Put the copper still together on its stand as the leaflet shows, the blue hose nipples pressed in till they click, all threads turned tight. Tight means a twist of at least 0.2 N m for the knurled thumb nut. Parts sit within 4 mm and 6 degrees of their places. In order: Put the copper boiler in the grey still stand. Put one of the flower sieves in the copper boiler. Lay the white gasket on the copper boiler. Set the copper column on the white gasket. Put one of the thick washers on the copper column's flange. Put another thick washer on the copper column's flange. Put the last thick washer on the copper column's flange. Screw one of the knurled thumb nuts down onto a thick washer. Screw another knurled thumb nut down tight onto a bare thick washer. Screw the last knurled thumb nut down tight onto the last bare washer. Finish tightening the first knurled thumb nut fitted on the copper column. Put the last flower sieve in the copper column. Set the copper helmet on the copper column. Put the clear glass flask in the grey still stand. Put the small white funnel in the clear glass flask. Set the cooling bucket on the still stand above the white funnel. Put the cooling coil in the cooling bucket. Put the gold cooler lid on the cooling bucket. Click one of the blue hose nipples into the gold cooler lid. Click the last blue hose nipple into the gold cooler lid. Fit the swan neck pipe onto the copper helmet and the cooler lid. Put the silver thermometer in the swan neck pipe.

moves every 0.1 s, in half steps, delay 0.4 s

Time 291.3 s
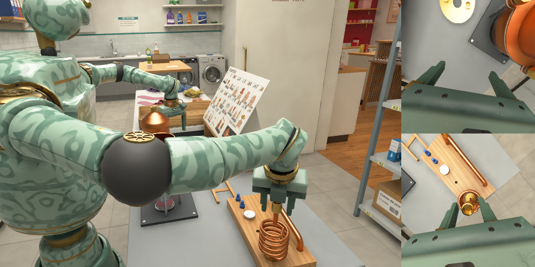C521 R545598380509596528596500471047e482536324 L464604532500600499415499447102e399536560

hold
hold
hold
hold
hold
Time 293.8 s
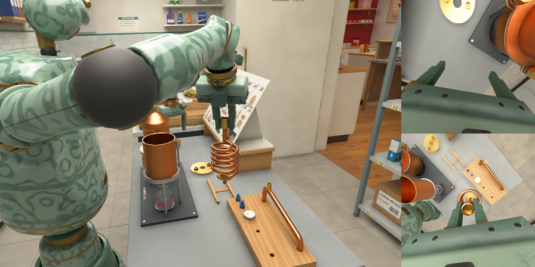C521 R514550404509596527596499471024e479508324 L464604532500600499415499447102e399536560

R416438561
R416448563
R412460564
R412486562
R416508561
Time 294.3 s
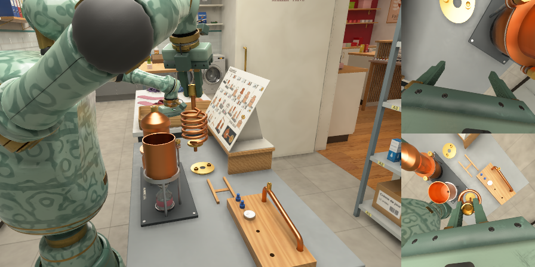C521 R494533419509596527596499471024e477493334 L464604532500600499415499447102e399536560

R435516548
R456514531
R477508514
hold
hold
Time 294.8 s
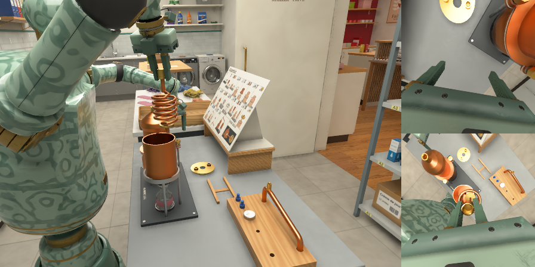C521 R473527435510596527596499471024e474481349 L464604532500600499415499447102e399536560

hold
hold
hold
hold
R498518502500500502500
R497540504
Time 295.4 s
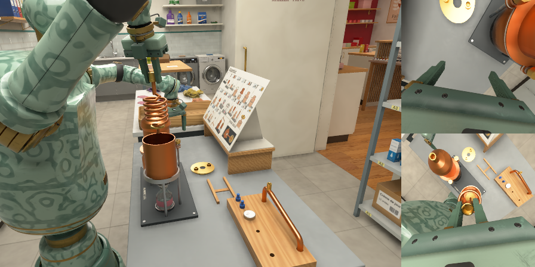C521 R467529439509596528596499471024e474480353 L464604532500600499415499447102e399536560

R500562502
R500572500498500500500e517520507
R498580498
R496580497
R498578498
R498572498
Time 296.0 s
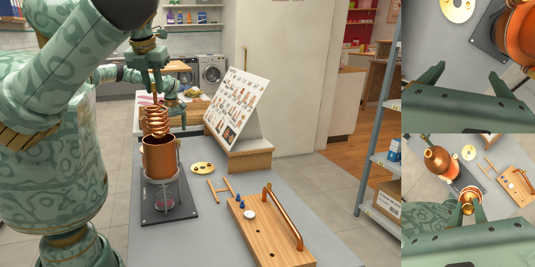C521 R467539440509596528596500471024e476483354 L464604532500600499415499447102e399536560

R498558498
R498540498
R498532498
R498530498
R498528498
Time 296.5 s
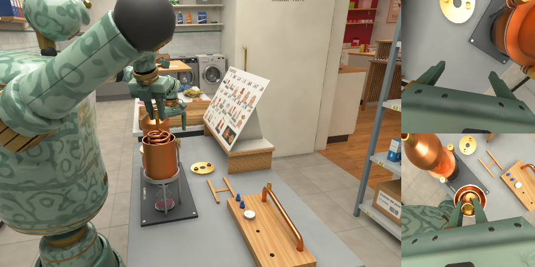C521 R467559440509596527596499471024e482490358 L464604532500600499415499447102e399536560

R498524498
hold
hold
hold
hold
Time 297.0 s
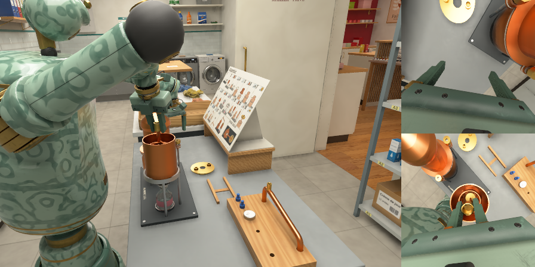C521 R467568440509596527596499471024e485495360 L464604532500600499415499447102e399536560

hold
R500502500500500500518 L514496490
L530492479
L553488464
R500498500 L567488455
R498484500 L570498449
R498470498 L565514450
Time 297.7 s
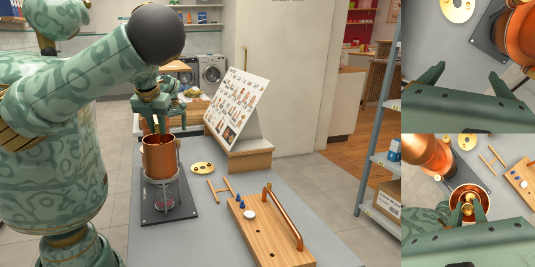C521 R467569440509596527596499471032e485496360 L464604531500600499415499447102e400536560

R498462500 L558542457
R500460500 L553566463
R504452501498498500500 L549582466
R510444500498494500500 L545586465
R525452498496488497500 L542582467
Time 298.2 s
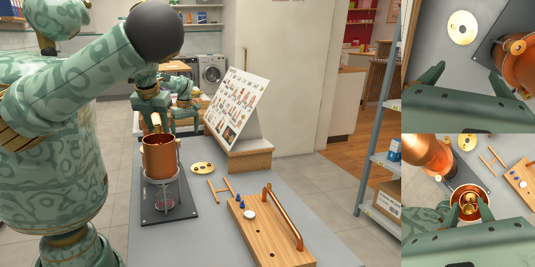C521 R467566440509596527596500471042e485494359 L480603521499600499415499447102e418538554

R541470499494482497500 L537574472
R559494498490474496500 L530558479500502498500
R569516498489468496496 L520540487
R571534498489466494500 L509520493
R573548498489466494497
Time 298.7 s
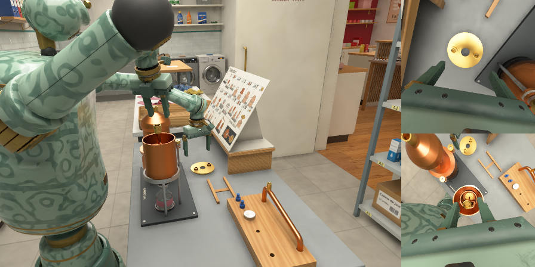C521 R469554440508596526597498475042e482490356 L493623511499600499415498447102e433549544

R573562498489466494500 L500500500500500498500
R574574497489466496497
R570582496490468496500
R565584497490470496500
R561586498490470496500 L498498500
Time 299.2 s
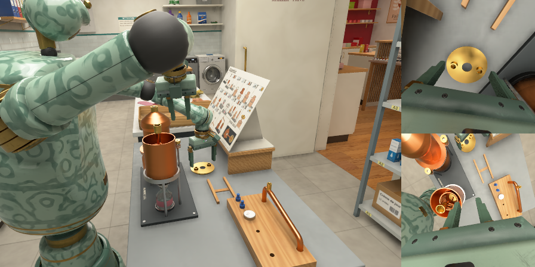C521 R487559439505598519600494503036e487500357 L498632508499600499415499448102e438554539

R561588498492470497500
R561592498492470497500
R561590498492472497497
R559590498492472499500
R557588500494472499500
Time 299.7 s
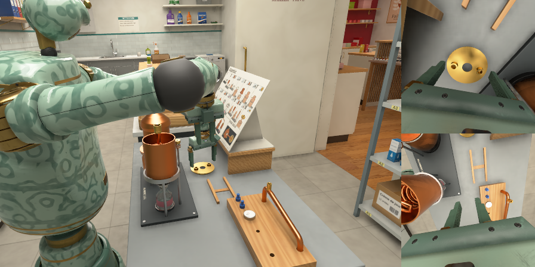C521 R505579438502599510594495533033e493518362 L498632508500600499415499448102e437554539

R555586499494474499500
R551580499494476497500
R541564499496482497500
R528542501498488498500
R514520500498494498500
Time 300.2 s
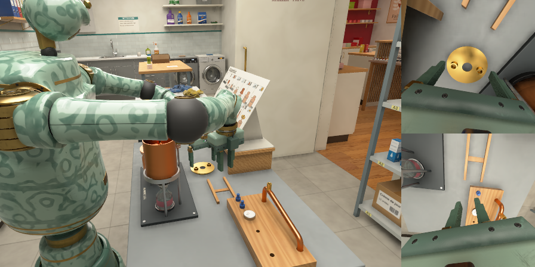C521 R521603438500600503582499557030e494536370 L498632508500600499415499448102e437554539

hold
hold
hold
hold
hold
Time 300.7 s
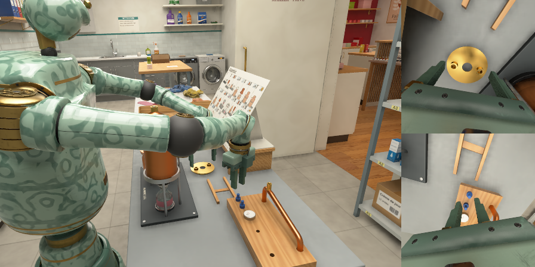C521 R530617437499600499573501568030e491547379 L498632508500600499415499448102e437554539

hold
L497510506
L494522511500498500500
L494530509
L497526504
L498516500
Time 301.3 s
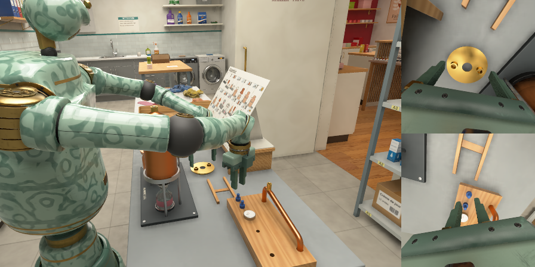C521 R530617437500600499573501568030e491547379 L498633508500600499415499448102e437554539

hold
hold
L500498500500500500460
L500498500500500500460
L500498498500500500460
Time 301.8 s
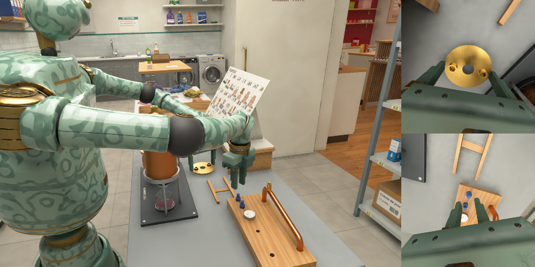C521 R530617437500600499573501568030e491547379 L497638510500600499415499447102e437557538

L498500500500500500490
L498500500500500500490
L498500500500500500490
hold
hold
hold
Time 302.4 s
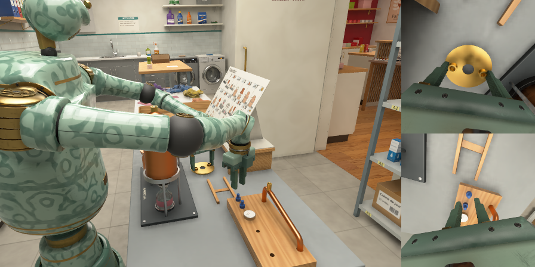C521 R530617437500600499573501568030e491547379 L497638510500600499415499447086e437557538

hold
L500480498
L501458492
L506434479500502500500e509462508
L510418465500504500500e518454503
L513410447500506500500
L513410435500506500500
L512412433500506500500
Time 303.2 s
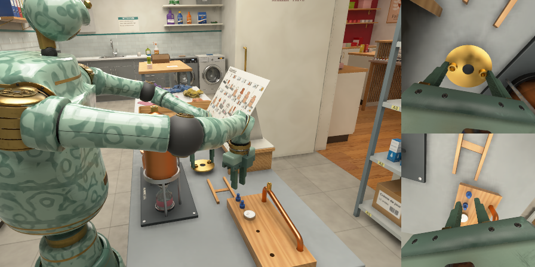C521 R530618438500600499573501568030e491547379 L498633509500600499415499447086e437556539

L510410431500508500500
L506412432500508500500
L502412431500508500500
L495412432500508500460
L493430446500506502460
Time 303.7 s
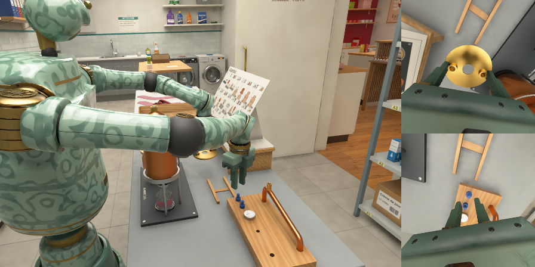C521 R530617437500600499573501568030e491547379 L501611494500600499413500452086e443544537

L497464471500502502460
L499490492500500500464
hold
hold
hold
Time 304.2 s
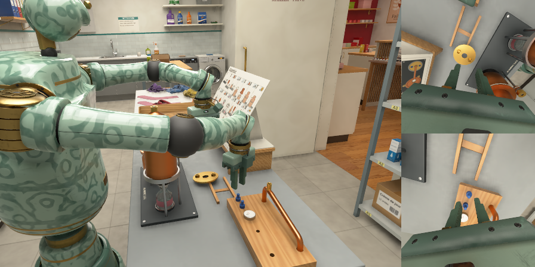C521 R530617437500600499573501568030e491547379 L501591479500600499410500457036e450532530

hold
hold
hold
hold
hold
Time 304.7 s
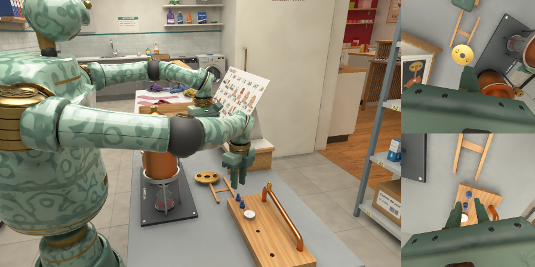C521 R530617437500600499573501568030e491547379 L501590478500600499410500457000e450531530

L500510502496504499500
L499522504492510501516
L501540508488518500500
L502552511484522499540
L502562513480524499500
